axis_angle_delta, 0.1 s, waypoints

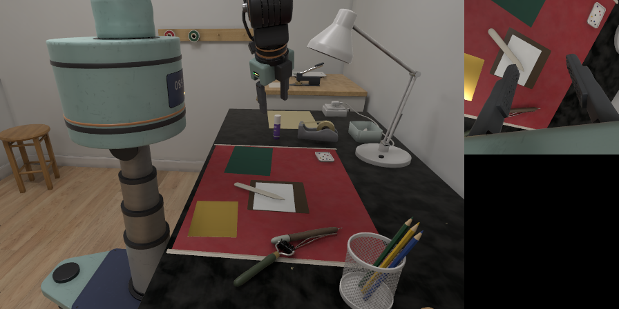R 432 -127 240, 9 42 -90, 73 59 35, 56. Camera 412 -828 418, -11 91 -41, 99 11 -1

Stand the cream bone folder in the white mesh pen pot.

position: 0.0 -0.5 -0.8; rotation: -0.78 -0.18 0.60 9.0
